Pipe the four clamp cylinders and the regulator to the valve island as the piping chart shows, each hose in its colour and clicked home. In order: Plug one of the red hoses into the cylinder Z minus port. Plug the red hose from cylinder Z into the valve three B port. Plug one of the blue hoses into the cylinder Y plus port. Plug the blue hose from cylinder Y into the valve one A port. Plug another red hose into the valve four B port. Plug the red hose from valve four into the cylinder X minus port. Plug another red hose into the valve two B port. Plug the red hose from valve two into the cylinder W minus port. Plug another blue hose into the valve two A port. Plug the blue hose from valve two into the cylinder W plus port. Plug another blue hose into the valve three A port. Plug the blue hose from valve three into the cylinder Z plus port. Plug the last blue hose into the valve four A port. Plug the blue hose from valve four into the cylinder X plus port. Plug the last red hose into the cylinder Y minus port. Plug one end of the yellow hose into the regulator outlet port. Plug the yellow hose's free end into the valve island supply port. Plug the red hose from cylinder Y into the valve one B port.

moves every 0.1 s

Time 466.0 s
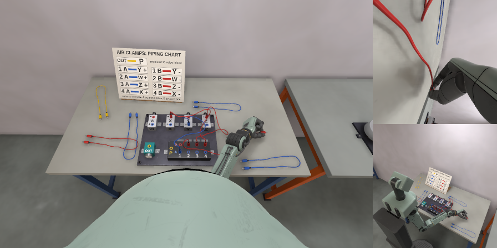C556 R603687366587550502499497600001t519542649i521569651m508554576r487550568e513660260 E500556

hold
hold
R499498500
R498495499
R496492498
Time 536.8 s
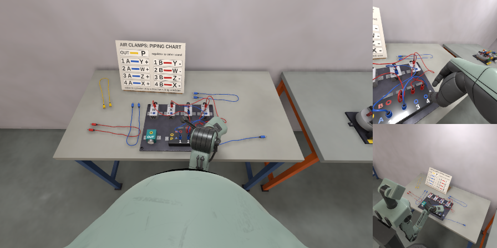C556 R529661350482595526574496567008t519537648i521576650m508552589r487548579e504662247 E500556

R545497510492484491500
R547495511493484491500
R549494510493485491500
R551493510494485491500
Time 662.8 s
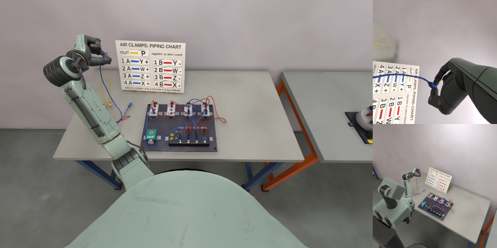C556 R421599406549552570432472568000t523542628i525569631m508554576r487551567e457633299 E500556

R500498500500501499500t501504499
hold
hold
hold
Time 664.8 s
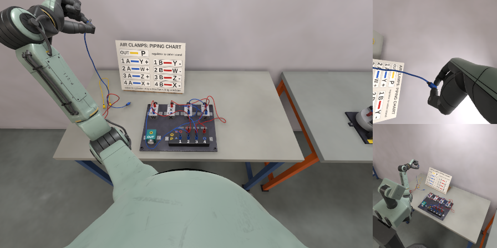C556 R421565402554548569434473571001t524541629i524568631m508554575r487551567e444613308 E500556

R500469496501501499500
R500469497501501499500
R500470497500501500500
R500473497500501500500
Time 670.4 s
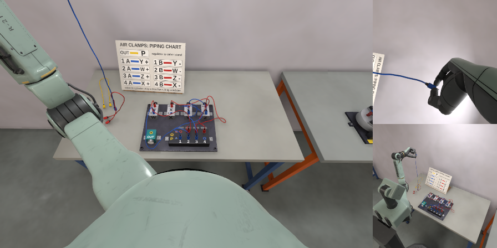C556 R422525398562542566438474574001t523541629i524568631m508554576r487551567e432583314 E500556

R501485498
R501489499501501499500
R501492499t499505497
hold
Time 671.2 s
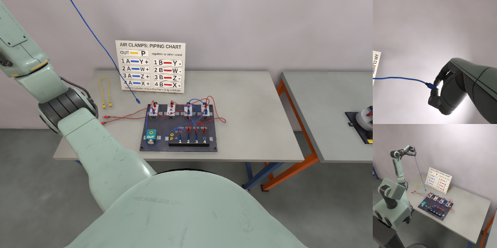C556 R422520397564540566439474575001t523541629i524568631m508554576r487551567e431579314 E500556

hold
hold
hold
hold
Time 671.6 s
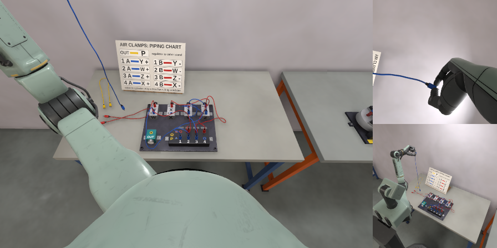C556 R422520397564540566439474575001t523541629i524568631m508554576r487551567e431579314 E500556

hold
hold
hold
hold
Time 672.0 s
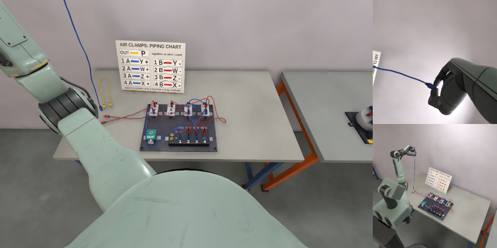C556 R422520397564540566439474575001t523541629i524568631m508554576r487551567e431579314 E500556

hold
hold
hold
hold
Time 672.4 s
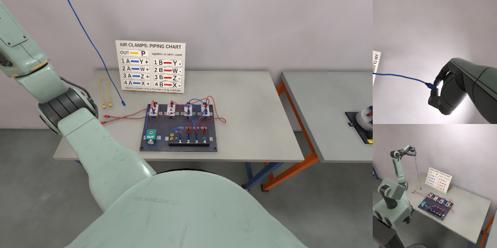C556 R422520397564540566439474575001t523541629i524568631m508554576r487551567e431579314 E500556

hold
hold
hold
hold
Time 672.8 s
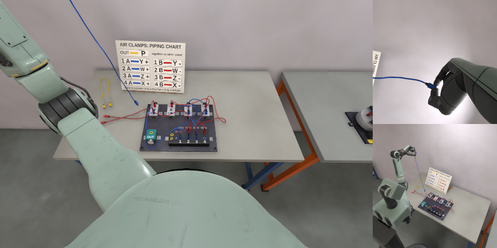C556 R422520397564540566439474575001t523541629i524568631m508554576r487551567e431579314 E500556

hold
hold
hold
hold
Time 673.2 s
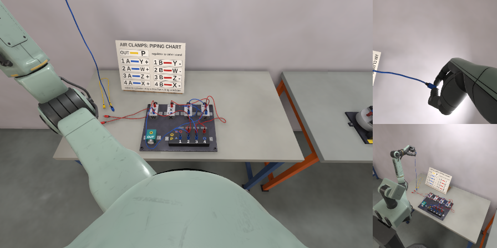C556 R422520397564540566439474575001t523541629i524568631m508554576r487551567e431579314 E500556

hold
hold
hold
hold
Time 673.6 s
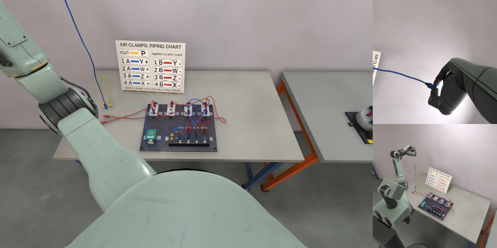C556 R422520397564540566439474575001t523541629i524568631m508554576r487551567e431579314 E500556

hold
hold
hold
hold
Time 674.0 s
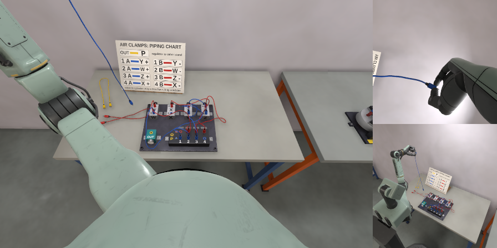C556 R422520397564540566439474575001t523541629i524568631m508554576r487551567e431579314 E500556

hold
hold
hold
hold
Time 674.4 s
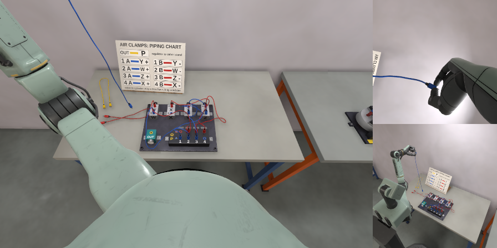C556 R422520397564540566439474575001t523541629i524568631m508554576r487551567e431579314 E500556

hold
hold
hold
hold
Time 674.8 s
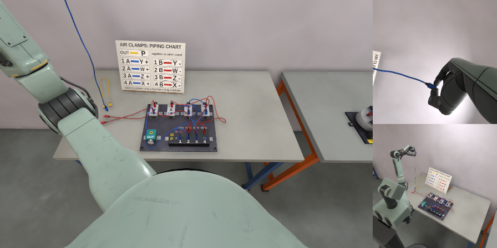C556 R422520397564540566439474575001t523541629i524568631m508554576r487551567e431579314 E500556

hold
hold
hold
hold
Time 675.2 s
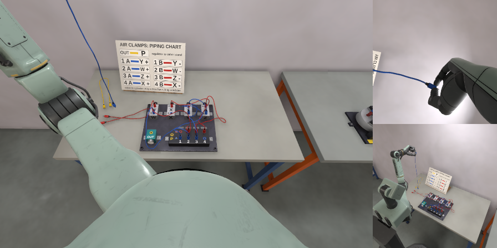C556 R422520397564540566439474575001t523541629i524568631m508554576r487551567e431579314 E500556

hold
R502500500
R505499499500501500500
R513498496500505501500
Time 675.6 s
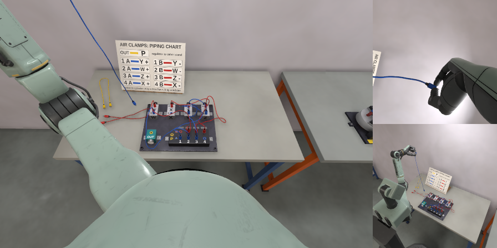C556 R423520397564540566439474575001t523541629i524568631m508554576r487551567e431579314 E500556

R522496494500507502500
R526491493500508504500
R529486493499508506500
R531481493499508508500t499507497i501493496
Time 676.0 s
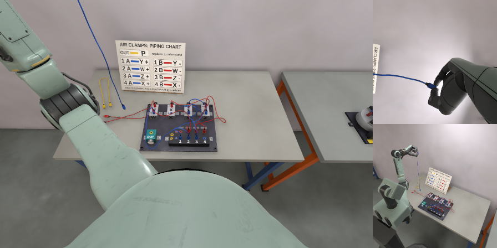C556 R434516394569544558450472582001t523541629i524568631m508554576r487551567e432576316 E500556

R533477493499507510500t499505498i501495497
R537474493500507511500
R541474492500509511500t500505498
R545478492500510510500
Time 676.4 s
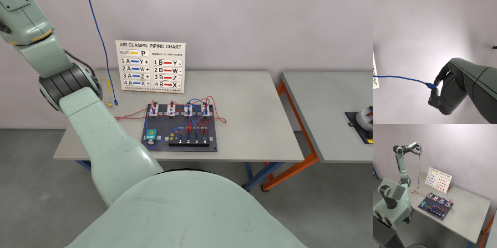C556 R450506390567555549465465587001t522542629i524568631m508554576r487551567e437565322 E500556

R548483493501511507500t500506498i501494497
R551489493501513504500t500505498
R552494493500514503500t500506498
R553498494500515501500t501507497i502493496
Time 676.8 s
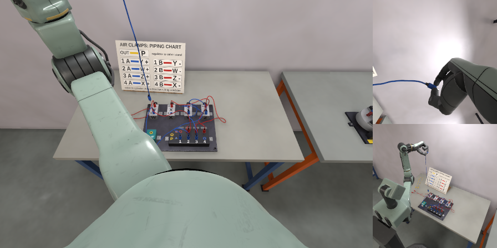C556 R473501387570561537485462591000t522542629i524568631m508554576r487551567e446560329 E500556

R554499495500515500500t501508496i502492495
R555500495500515499500t501509495i502490494
R556500496500515499500t501510495
R556500497500515500500t501511494i502488493
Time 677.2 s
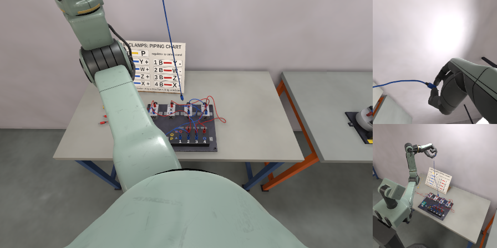C556 R498501384577560521506461592000t522542629i525568631m508554576r487551567e458560336 E500556

R556499497500514500500
R556499496500512499500t501510495i502490494
R556500496500511499500t500508496i501491495
R555501496500511500500t500510495i501490494
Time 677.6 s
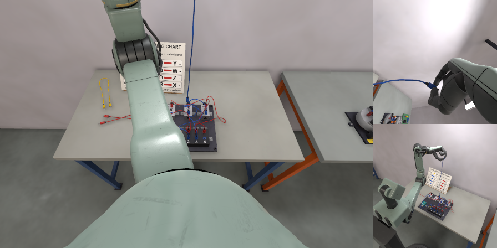C556 R523501381580560505524461589000t523542629i525568631m508554576r487551567e475560342 E500556

R555502495500510500500t501511495i502489494
R555505495499508500500t501507497i502492496
R554510495499507500500t500506497i501493496m500500499
R554515494499506500500t500505498i501494497
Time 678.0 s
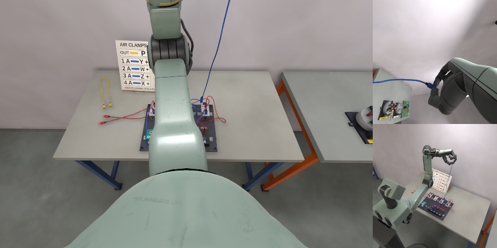C556 R548503379579561494536462586000t523542629i525568631m508554576r487551567e494562346 E500556

R554519493498505501500t500506497i501493496
R553523494498505501500t500505498i501494497
R552524493498504501500i501494496
R551525493498502501500m500500501
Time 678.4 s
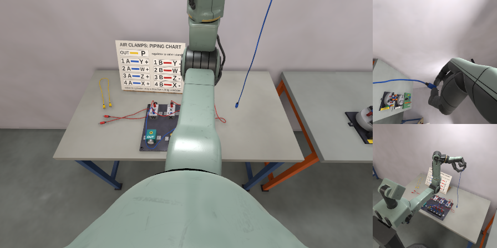C556 R572513376578561486543466584000t522542629i524568631m508554575r487551567e515570345 E500556

R550526492498501501500t500507497i501493496
R548526492498500501500t500505498i501494497
R545525493498500501500
R541525493498500501500
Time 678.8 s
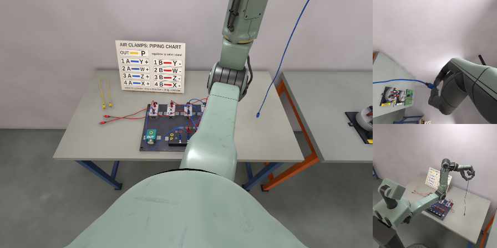C556 R593525372576562483544470585000t522542629i524568631m508554576r487551567e534580340 E500556

R537525493498499501500
R534525494498499501500
R531523495
R527520496499500501500
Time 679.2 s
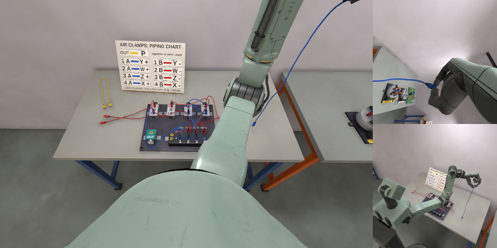C556 R609536370576563481544473586000t522542629i524568631m508554576r487551567e546588333 E500556

R523518496
R518516496
R512513496
R504512496500499500500
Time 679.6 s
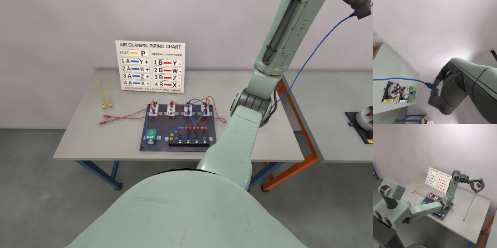C556 R618544368575563481544474586000t522542629i524568631m508554576r487551567e551594328 E500556

R498512497
R491514497
R485516497
R481520497500499501500
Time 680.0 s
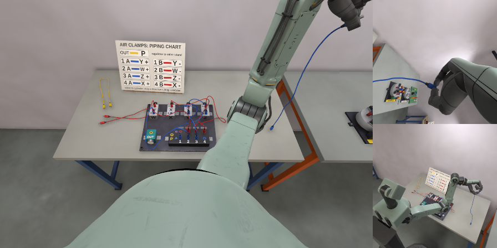C556 R614550367575563482543473586000t522542629i524568631m508554576r487551567e548600327 E500556

R478524497
R476529496500499502500
R472533496t501507497i502493496
R465535495500499502500t501508496i502492495
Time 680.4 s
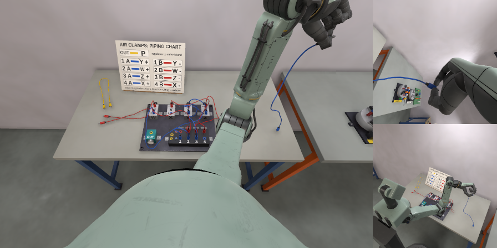C556 R604563365575564484542474587000t522542629i524568631m508554576r487551567e540613324 E500556

R457536494t501509496i502491495
R453536493499499503500t501510495i502489494
R451536494499499503500t501511495i502488493
R451536494500499503500
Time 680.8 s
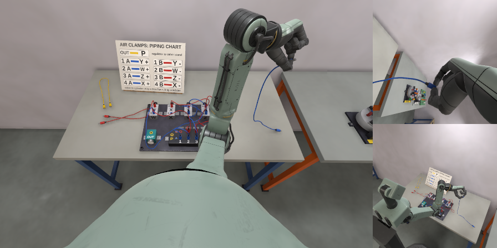C556 R584579362573567486540475588000t523542629i526568631m508554576r487551567e525627318 E500556

R452536495500498504500
R455535500499496506500
R458535505499494508500
R463534510500492510500
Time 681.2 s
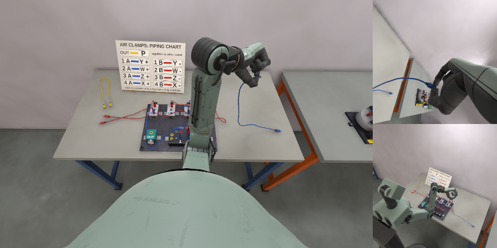C556 R563595362569572490536478591000t523542629i526568631m508554576r487551567e512638310 E500556

R468533514500490512500
R477533517499489514500
R486534520499489515500
R497535522499490513500
